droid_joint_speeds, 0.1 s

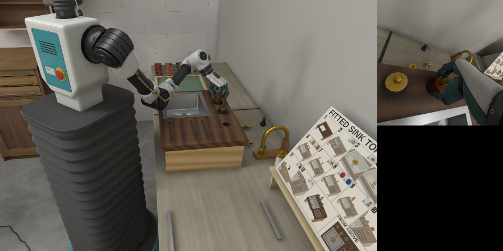R joints 33 -2 76 -38 -97 69, 542 -315 181, 1 0 -100, 24 -97 0, 28, tips 9 25 124, 26 67 125, 6 69 126, -10 43 56, -22 41 51. Torso joints 445. Base. Camera -581 -839 786, 72 45 -54, 53 -85 1

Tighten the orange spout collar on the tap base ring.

[0.06, -0.01, 0.05, -0.01, -0.09, -0.07, 0.64, 0.000, -0.039, 0.001, 0.001, 0.030, 0.000, 0.001, 0.029, 0.001, 0.000, 0.000, 0.000, 0.000, 0.000, 0.000, 0.000, 0.000, 0.000, 0.00]
